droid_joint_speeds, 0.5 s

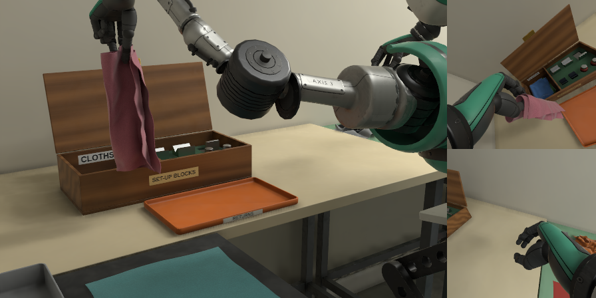R joints 120 80 -89 119 98 -60 52, 495 -210 242, 0 51 -86, 100 0 0, 18, tips 15 31 124, 24 63 125, 6 63 125, -10 41 66, -21 39 60. L joints 136 80 -83 68 88 -95 -12, 463 585 342, 1 -1 -100, -100 0 -1, 0, tips 16 -41 122, 23 -56 125, 6 -56 125, -10 -43 56, -22 -42 51. Torso joints 203. Base. Camera -514 946 434, 82 -50 -27, -52 -85 -1

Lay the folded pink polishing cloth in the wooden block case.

[0.00, 0.00, 0.00, 0.00, 0.00, 0.00, 0.00, 0.81, 0.000, 0.000, 0.000, 0.000, 0.000, 0.000, 0.000, 0.000, 0.000, 0.000, 0.000, 0.000, 0.000, 0.000, 0.000, -0.16, 0.23, -0.04, 0.27, 0.07, 0.19, 0.04, 1.00, 0.000, 0.000, 0.000, 0.000, 0.000, 0.000, 0.000, 0.000, 0.000, 0.000, 0.000, 0.000, 0.000, 0.000, 0.000, 0.000, 0.000, 0.000, 0.000]
